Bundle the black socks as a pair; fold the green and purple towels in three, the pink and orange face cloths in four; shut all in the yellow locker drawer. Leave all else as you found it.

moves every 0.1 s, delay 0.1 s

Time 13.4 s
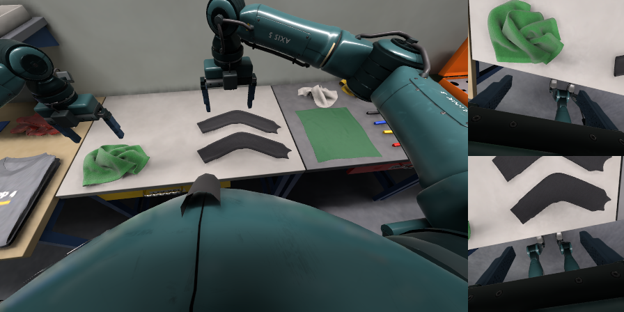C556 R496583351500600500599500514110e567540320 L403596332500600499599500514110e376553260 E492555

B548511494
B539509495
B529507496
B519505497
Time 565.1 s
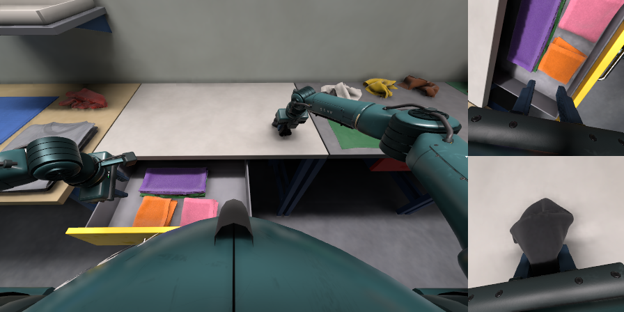C550 R555626397497592539600500508029e584555309 L421611312495596528518528406037e367541250 E500550

R500488499
R500489498
R499489498
R499489498
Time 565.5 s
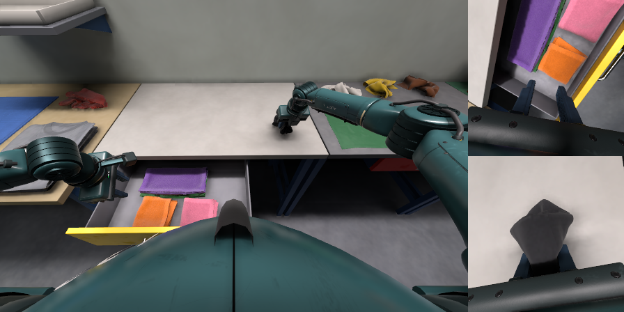C550 R555622396497592539600500507029e586553308 L421611312495596528518528406037e367541250 E500550

R499489498
R499490498
R498490497
R497490496
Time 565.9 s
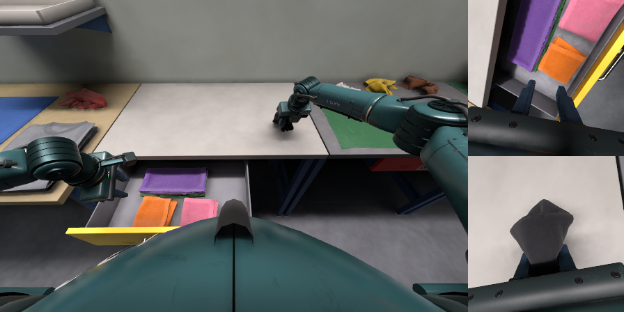C550 R555618395497592539600500508029e588550308 L421611312495596528518528406037e367541250 E500550

R497490495
R497491495
R497491495
R496491495
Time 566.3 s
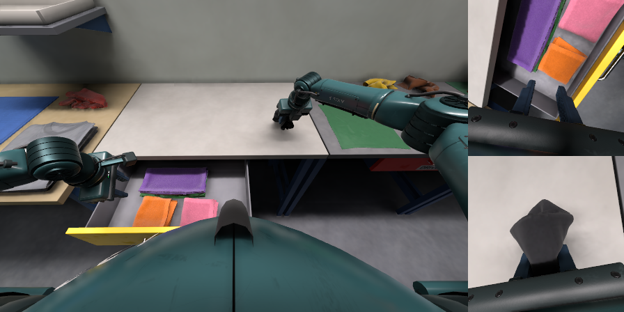C550 R553614393497592539600500507029e590548307 L421611312495596528518528406037e367541250 E500550

R497494496
hold
hold
hold
hold
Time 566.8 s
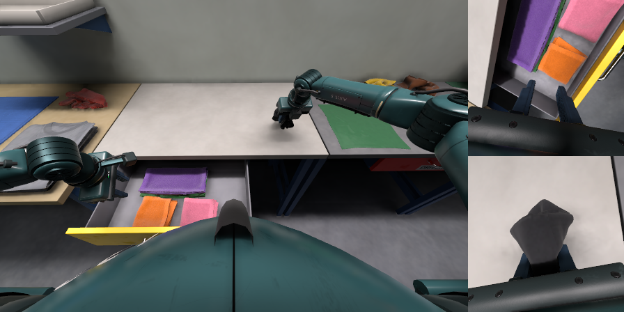C550 R552612392497592539600500507029e592546307 L421611312495596528518528406037e367541250 E500550

R490498491
R481496481
R476495476500501501500
R476496476
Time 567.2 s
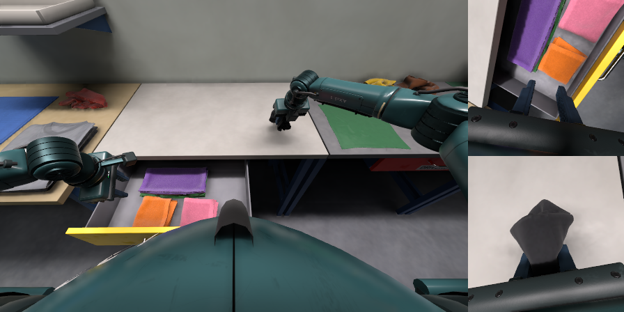C550 R548611387497592539600500507029e593546306 L421611312495596528518528406037e367541250 E500550

R476497477500501500500
R476498477
R476498477499501500500
R476498477
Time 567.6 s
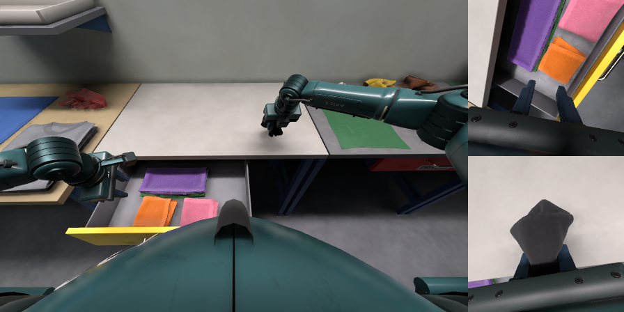C550 R538610377497592539600500506029e594544306 L421611312495596528518528406037e367541250 E500550

R475498478
R475499478500501500500
R475500478
R475500477
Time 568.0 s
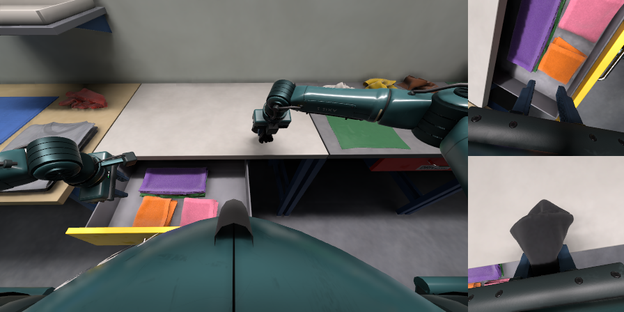C550 R527609368498592538600500505029e592544307 L421611312495596528518528406037e367541250 E500550

R474500477
R473501477499501500500
R471503476e483498507
R469504475
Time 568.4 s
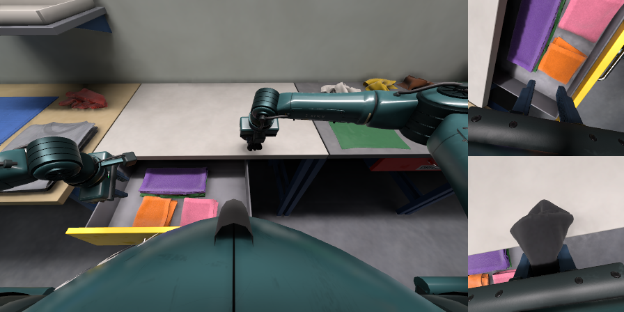C550 R517609358498593538600500504029e587544309 L421611312495596528518528406037e367541250 E500550

R468504474500501500500
R469505475
R471506477500501501500
R473507478
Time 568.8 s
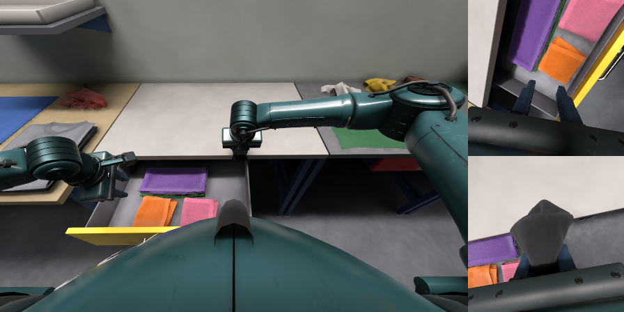C550 R504611348499593538600500502029e578544312 L421611312495596528518528406037e367541250 E500550

R478507481500501500500
R481508484
R486511488
R490514491
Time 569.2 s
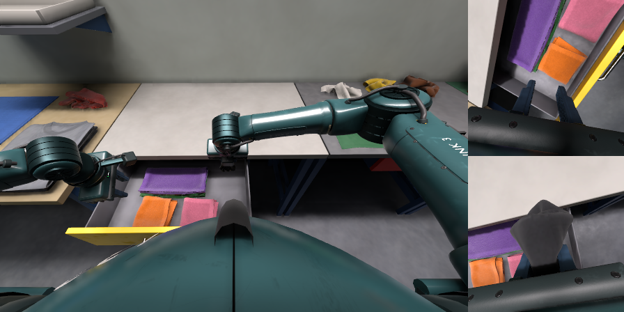C550 R495614340499593538600500501029e570547314 L421611312495596528518528406037e367541250 E500550

R493519493
R494524494
R495531495
R496534496
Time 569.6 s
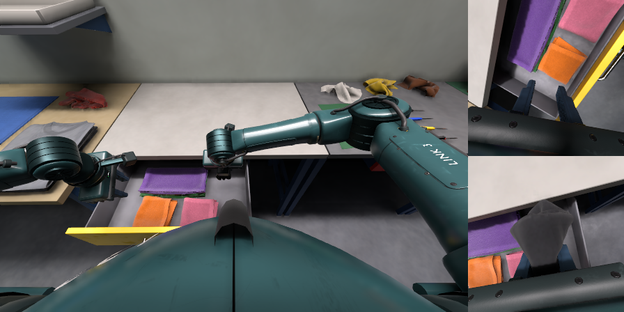C550 R492623337499593538600500501029e566551314 L421611312495596528518528406037e367541250 E500550

R497533497
R498532499
R499530500
R500526503
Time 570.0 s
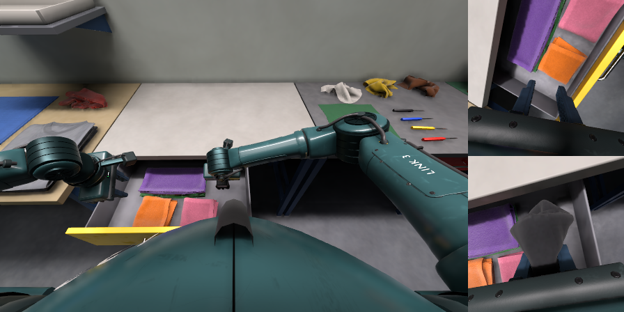C550 R491637336499593538600500501029e562559312 L421611312495596528518528406037e367541250 E500550

R500524507500501500500
R500523509
R500522511
R500521512
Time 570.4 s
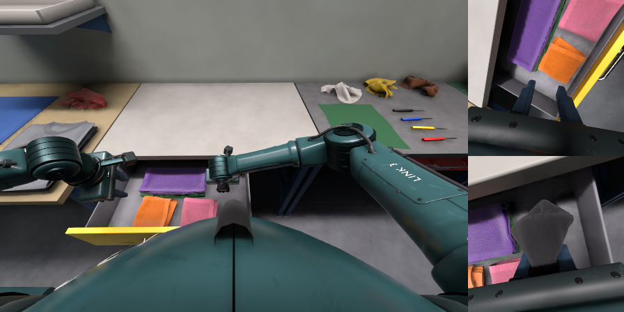C550 R491647339499593537600500500029e560565310 L421611312495596528518528406037e367541250 E500550

R500519511
R500517509
R500516507
R500515507
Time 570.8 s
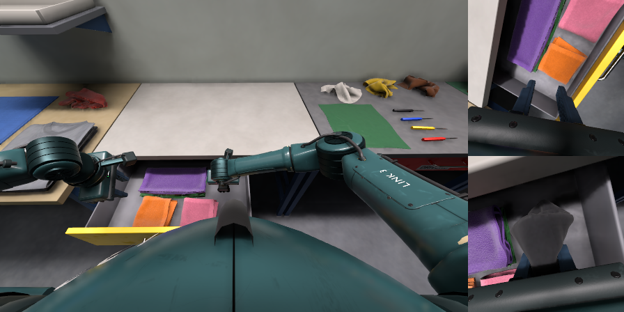C550 R491655343499593538600501501029e557569309 L421611312495596528518528406037e367541250 E500550

R500514506
R500512505
R500511503
R500510502
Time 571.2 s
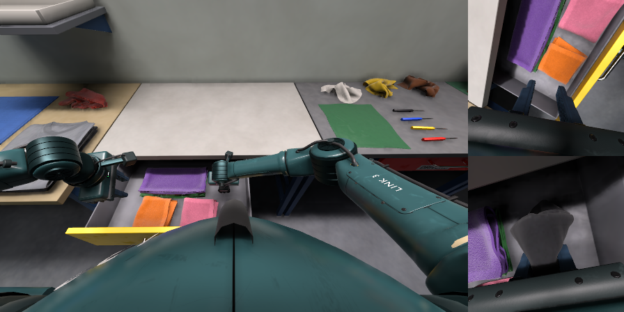C550 R491660346499593538600501501029e554572307 L421611312495596528518528406037e367541250 E500550

R500510500
R500509500
R500508500
R500506501
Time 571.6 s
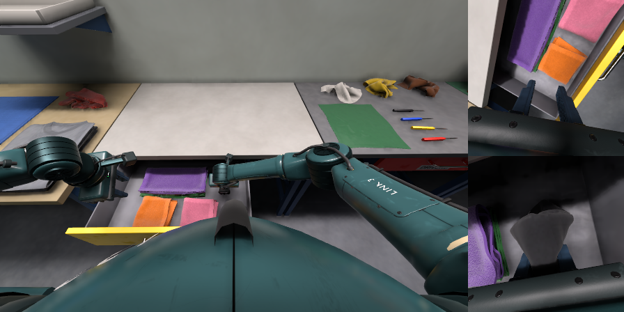C550 R491665346499593538600501501029e553574306 L421611312495596528518528406037e367541250 E500550

R500504500
hold
hold
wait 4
R500501500500500500504
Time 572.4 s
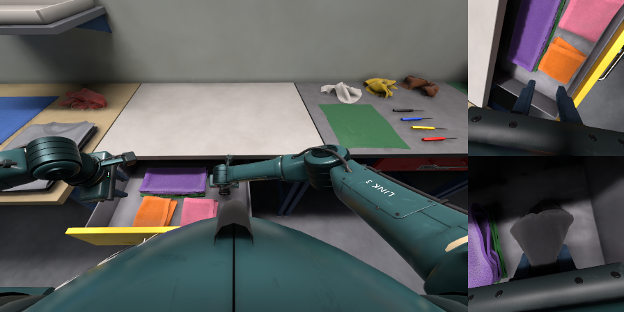C550 R491666346499593538600501501029e552575305 L421611312495596528518528406037e367541250 E500550

R501502500500500499509
hold
R501501500499500500506
R501501500
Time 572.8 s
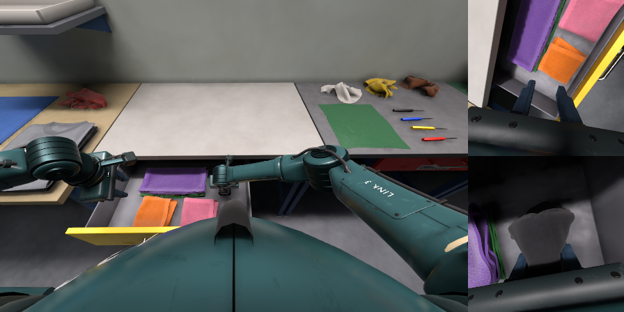C550 R491666346500593538600500501043e552575305 L421611312495596528518528406037e367541250 E500550

R502500500500500500507
hold
R502500500500500500506
R502500500500500500500
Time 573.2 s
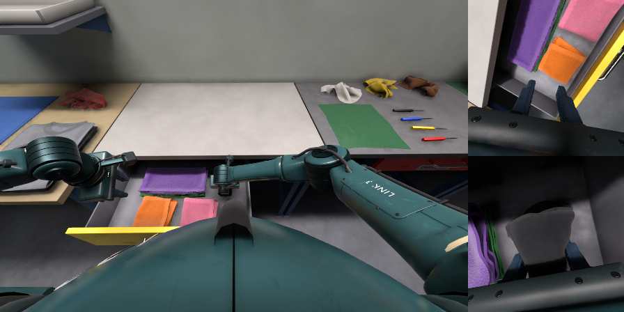C550 R491667346500593537600500501056e552575305 L421611312495596528518528406037e367541250 E500550

R502500500500500500506
hold
R501500500500500500507
R501500500
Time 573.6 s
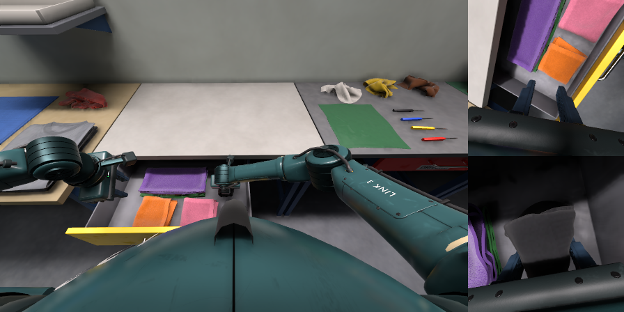C550 R492667346500593537600500501068e553575306 L421611312495596528518528406037e367541250 E500550

R501499500500500500510
R501499500
hold
hold
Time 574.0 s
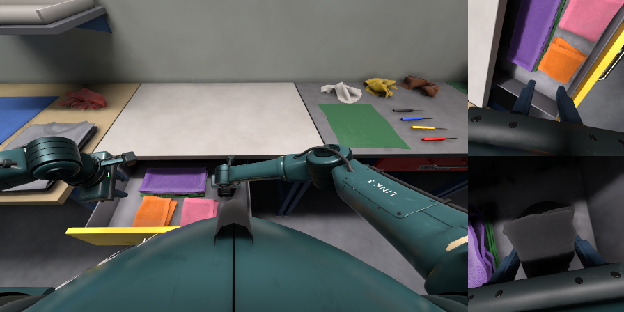C550 R493666346500593537600500501081e553575306 L421611312495596528518528406037e367541250 E500550

R500500500
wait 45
R500500500500500500509
R500499500
R501499500500500500514
R501499500
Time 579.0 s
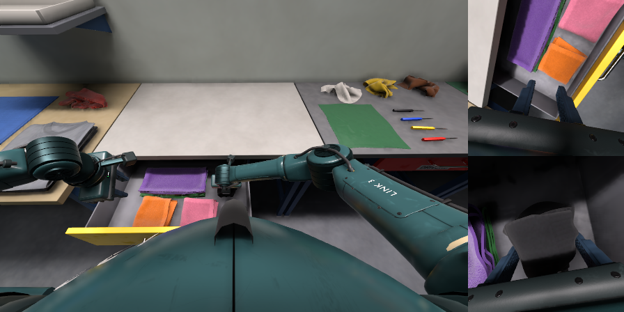C550 R493666346500593537600500501094e553575306 L421611312495596528518528406037e367541250 E500550

R501499500
hold
hold
hold
R500497498
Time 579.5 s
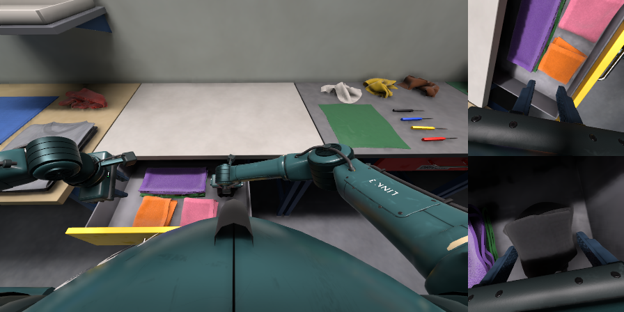C550 R493666346500593537600500501100e554575306 L421611312495596528518528406037e367541250 E500550

R499493497
R499490496
R500489496500500500503
R500488496
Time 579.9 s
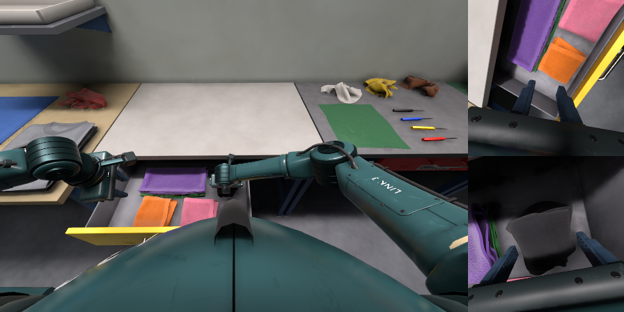C550 R493663345500593537600500501100e555573307 L421611312495596528518528406037e367541250 E500550

R500486496
R500485495
R500484495
R500483495
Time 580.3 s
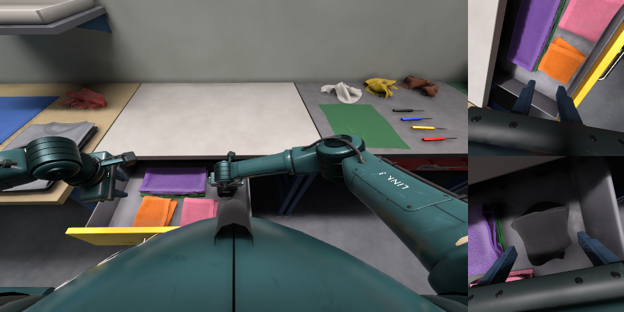C550 R493657343500593537600500501103e557570308 L421611312495596528518528406037e367541250 E500550

R500482495
R501480494498500500500
R501478493496500500500
R502476494496500500500
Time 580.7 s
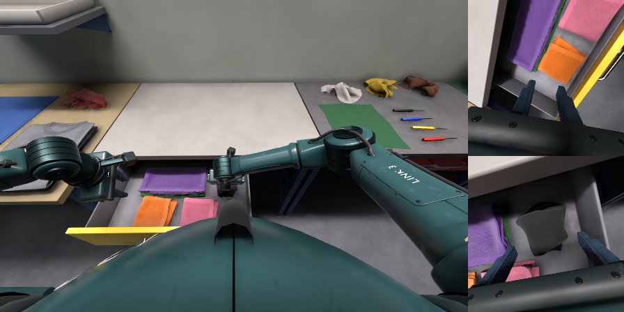C550 R493649341500593536600500501103e560566310 L421611312495596528518528406037e367541250 E500550

R502474493496500499500
R503471493496500499500e510487503
R502469493496500500500
R503468493496500500500
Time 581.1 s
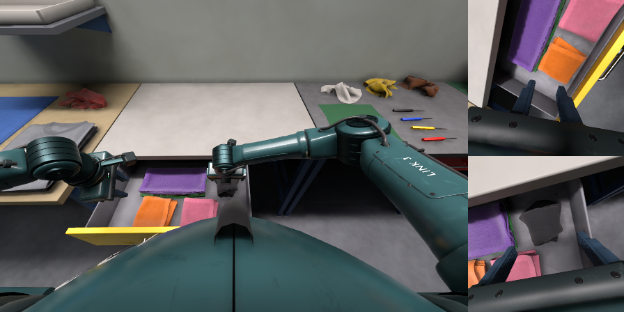C550 R494638337500595530600500501103e564560312 L421611312495596528518528406037e367542250 E500550

R503470493496500500500
R502480495
hold
R500499500
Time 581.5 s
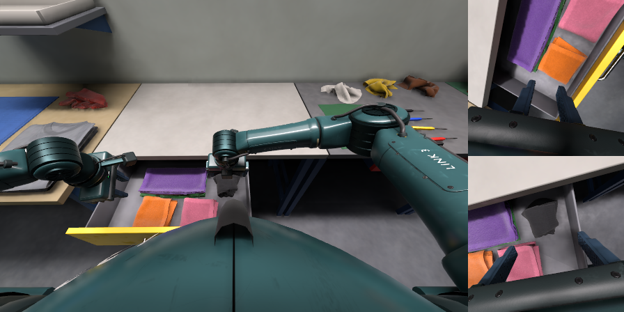C550 R495628335500596526600500501103e567555313 L421611312495596528518528406037e367542250 E500550

hold
R501498500 L500502499499501500500
R507488497499500500500 L502512491498504496500
R514476494 L505524482496507492496
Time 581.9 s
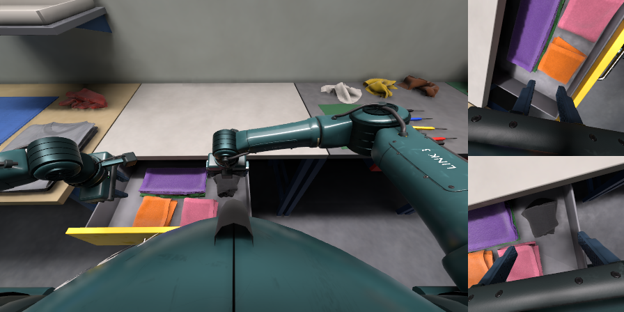C550 R496627335500597526600500501103e568554313 L421611312496596527517527405037e367542250 E500550

R518471493498500500500 L506529477495508489500
R519472493 L507527477495508489497
R519476493498500500500 L507522478495508489500
R519479493 L507518478495508489500
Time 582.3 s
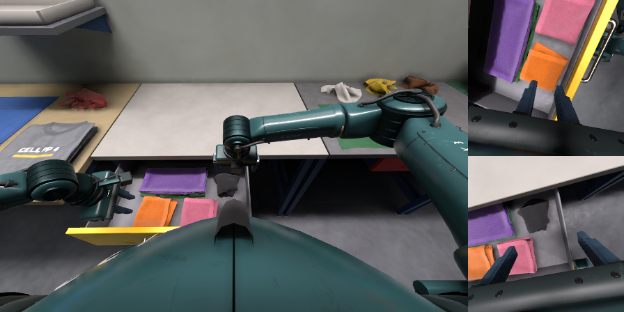C550 R503616332500597524600500501103e576548312 L423623303513597520510519402031e366541244 E500550

R520481494498500500500 L508513477496506491500
R521483494 L508509477498504495500
R522485494 L509506475499502497500
R522487494499500500500 L509505474500500497497
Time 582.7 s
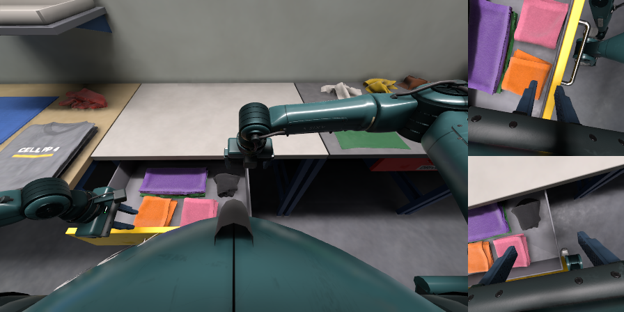C550 R511608330500598522600500501103e585543310 L427628293525596514504513401031e366540239 E500550

R522488494498500500500 L510504475500500497497
R523488494 L511504476500500498500
R524490495 L511503479500500498500
R524492495499500499500 L511504481
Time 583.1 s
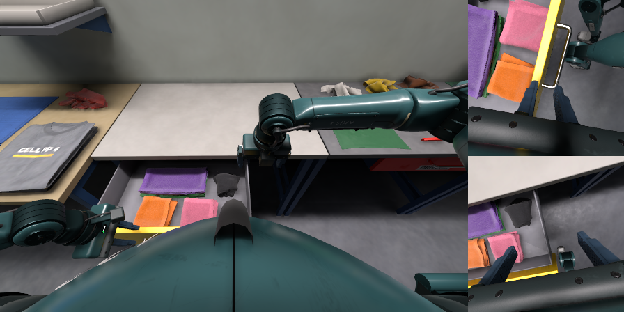C550 R521603327499598520600500501103e594540306 L431629283528595514504513401028e366539235 E500550

R522493496 L510506487
R521494496499500500500 L509509491500500501500
R521495496499500500500 L509512495501499504500
R521496496499500500500 L508514496502499506500
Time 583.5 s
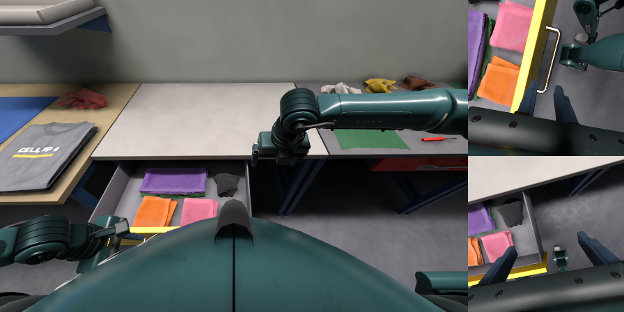C550 R530600325500598519600500501103e603538301 L435632278528595514504514401028e366539235 E500550

R521496497499500500500 L508517497502500507500
R521496497499500500500 L508519498502500507500
R521497497 L508521499502499507500e506522532
R519499497 L507521500502499506500e508521531
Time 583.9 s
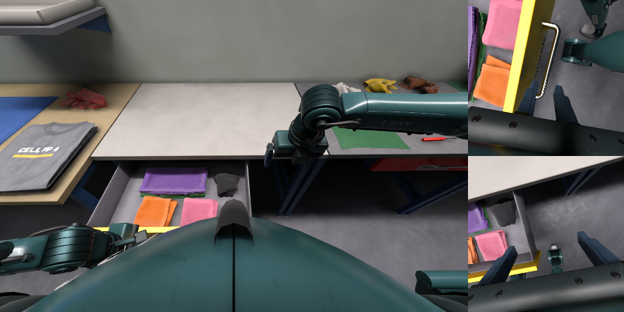C550 R539598324499598518600500501103e610538295 L438640277518597517503517402028e367546246 E500550

R512500499 L504513501502500504500
L502505500
hold
hold
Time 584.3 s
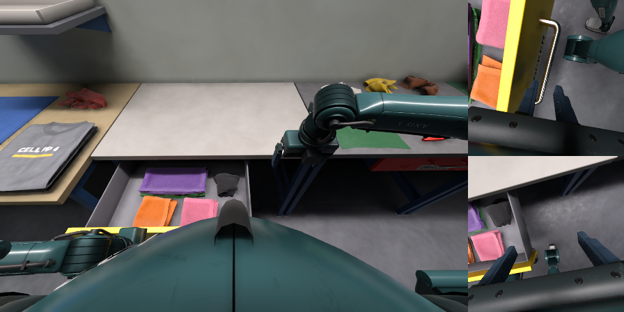C550 R543598324499598518600500501103e615537290 L440644277514597519503519402028e369552254 E500550

R500500500499500500500 L501504501500500502500
L501509502501499503500
L502512503501499504500
R500500500 L502513503501500504500
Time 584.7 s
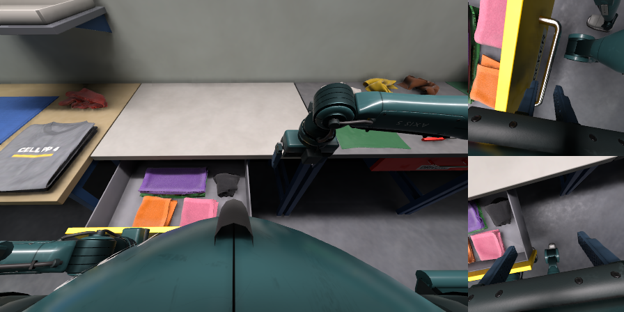C550 R543598323500599517600500501103e614537291 L440646277511597520503520402028e370554256 E500550

L502512503501500504500
L501512503502500504500
L502511503502500504500
L502511503501499504500
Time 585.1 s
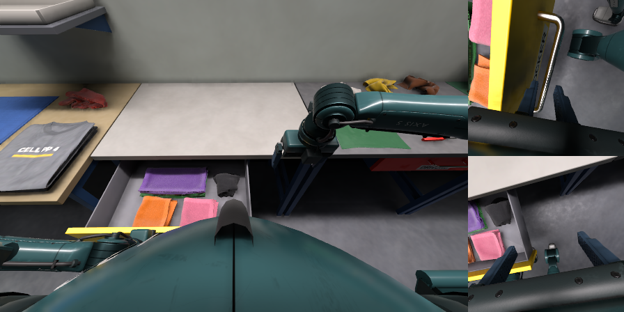C550 R543598323500599517600500501103e614537291 L441652279505597522502522402028e373560262 E500550

L502512503501499504500
L502511503501500503500
L501507502501500502500
hold
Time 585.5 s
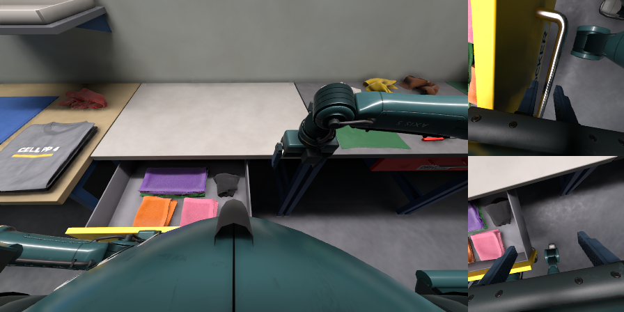C550 R543598323500599517600500501103e615537291 L442656280500597524501524403028e376565266 E500550

hold
hold
L500500500500500500497
hold
L500500500500500500497
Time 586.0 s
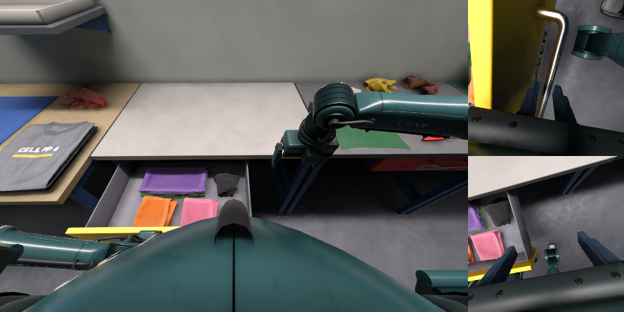C550 R543598323500599517600500501103e615537291 L442656280500597524501524403025e377566266 E500550

hold
L500500500500500500497
hold
L500500500500500500497
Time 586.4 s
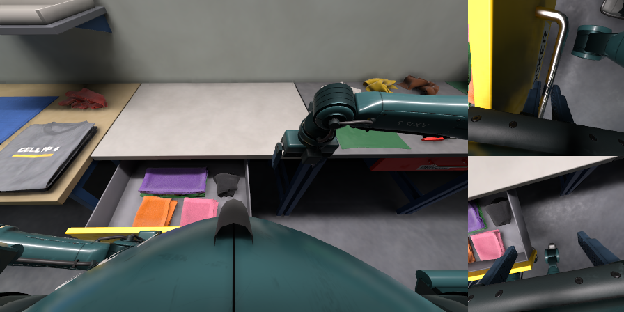C550 R543598323500599517600500501103e615537291 L442656280500597524501524403019e377566266 E500550

hold
L500500500500500500497
hold
L500500500500500500497
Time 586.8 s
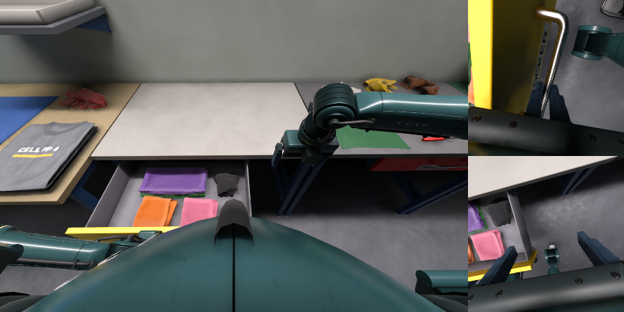C550 R543598323500599517600500501103e615537291 L442656280500597524501524403012e377566266 E500550

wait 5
L500500502501500500500
L500499504502501500500
L500499507503501500500
L500499510504501500500
L500499513505500500500
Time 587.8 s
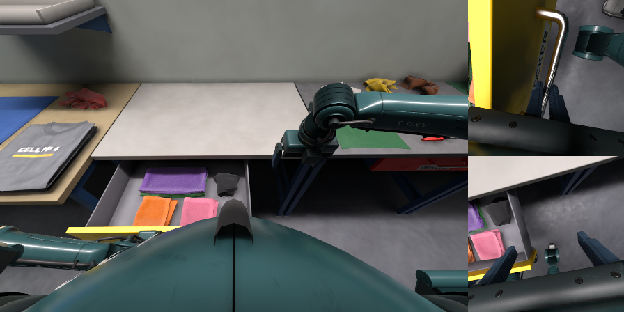C550 R543598323500599517600500501103e615537291 L442656281500597526501526403012e377566266 E500550

L500499514506500500500
L500499516506501500500
L500499517506501500500
L500499518506500500500
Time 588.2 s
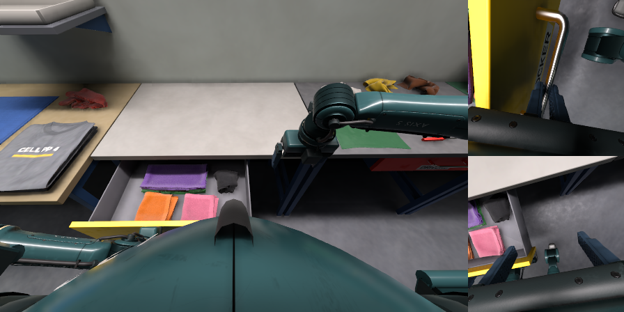C550 R543598323500599517600500501103e615537291 L442656286500595532501532405012e377566267 E500550

L500499518506500500500
L500499518506501500500
L500499519506501500500
L500499519506500500500e503500506
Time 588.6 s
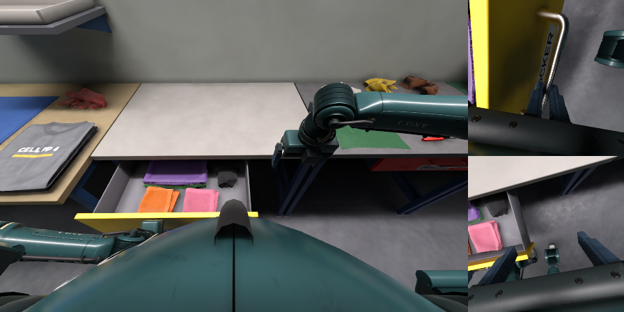C550 R543598323500599517600500501103e615537291 L442656293500592540501540408012e378567267 E500550

L500499519506500500500
L500499518507501500500
L500499518507501500500
L500499518507500500500
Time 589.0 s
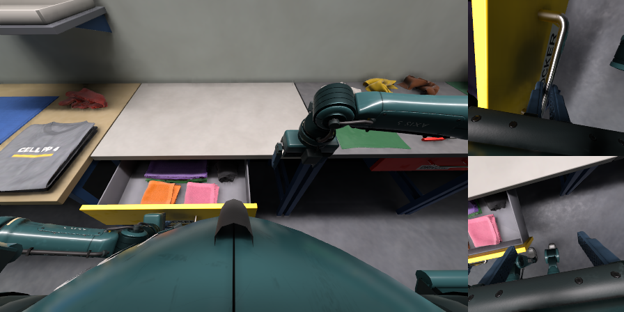C550 R543598323500599517600500501103e614537291 L442656300500588547501547412012e378567269 E500550

L500499519507500500500
L501499518507500500500
L501499519507500500500
L501499519507500500500
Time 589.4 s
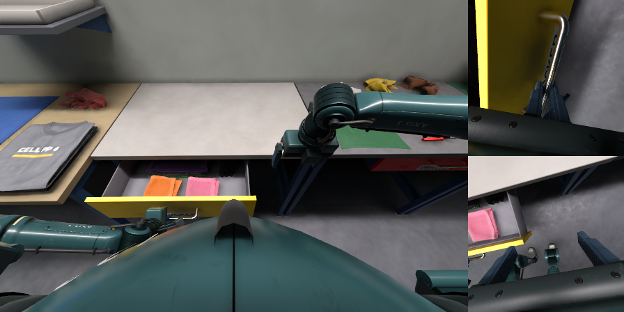C550 R543598323500599517600500501103e615537291 L442656307500583556501556417012e380568270 E500550

L500499519507501500500
L500499518507501500500
L500499518507500500500
L501499512
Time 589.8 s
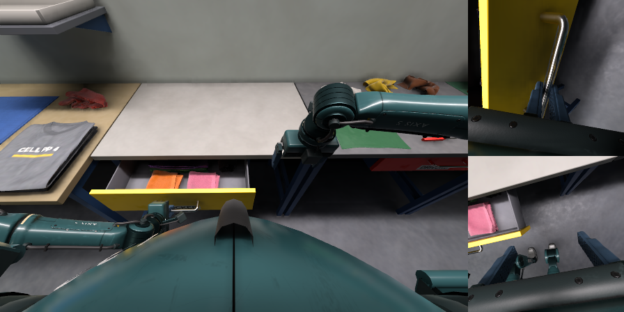C550 R543598323500599517600500501103e615537291 L442656315500577564500564423012e381570271 E500550

Le502499504
L501499500
hold
L501499500501500500500
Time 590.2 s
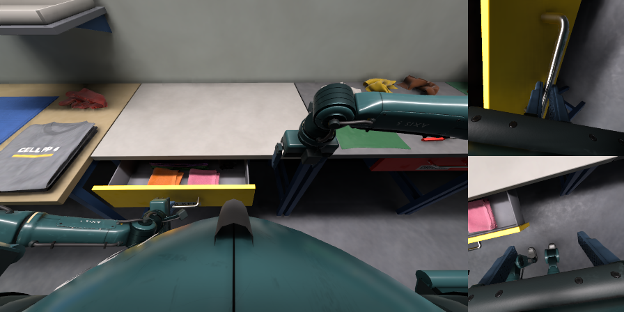C550 R543598323500599517600500501103e615537291 L442656318500575566501566425012e382570272 E500550

L501499501
L501499508503500500500
L501498515504500500500
L501498520505501500500
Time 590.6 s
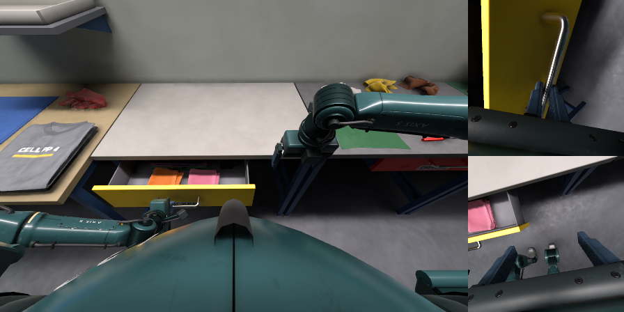C550 R543598323500599517600500501103e615537291 L442656319499574568501568426012e382571272 E500550

L501498519506501500500
L501498518506500500500
L501498517505500500500
L501497518505500500500
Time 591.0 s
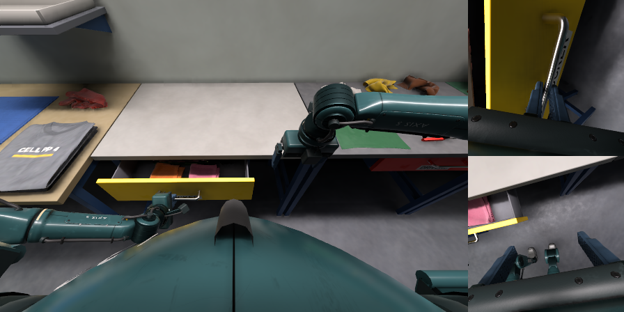C550 R543598323500599517600500501103e615537291 L442655326499569573501573431012e383572273 E500550

L501497518506501500500
L501497517506501500500e505501506
L501497517506500500500
L501497517506500500500
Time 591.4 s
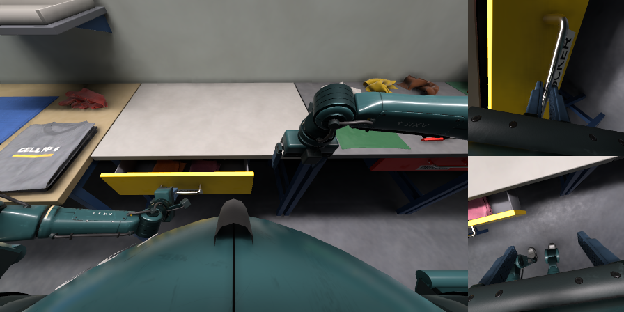C550 R543598323500599517600500501103e615537291 L442655333500563577500577437012e385573275 E500550

L501496516505500500500
L501496515504500500500
L501496515504500500500
L501496515
